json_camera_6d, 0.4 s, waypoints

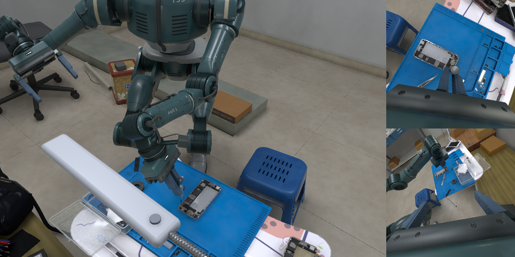R -386 -120 861, 66 75 4, -67 62 -41, 110. L -39 161 813, 44 80 41, -37 58 -73, 9. Camera 1196, 2 -79 -61
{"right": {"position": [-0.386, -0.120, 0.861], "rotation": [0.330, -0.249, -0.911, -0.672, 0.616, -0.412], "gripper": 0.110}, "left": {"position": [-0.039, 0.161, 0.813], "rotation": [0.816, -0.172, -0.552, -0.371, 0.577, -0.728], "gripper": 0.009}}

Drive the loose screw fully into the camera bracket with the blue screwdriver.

{"right": {"position": [-0.386, -0.120, 0.861], "rotation": [0.330, -0.249, -0.911, -0.671, 0.616, -0.412], "gripper": 0.110}, "left": {"position": [-0.038, 0.166, 0.814], "rotation": [0.842, -0.218, -0.494, -0.287, 0.595, -0.751], "gripper": 0.000}}
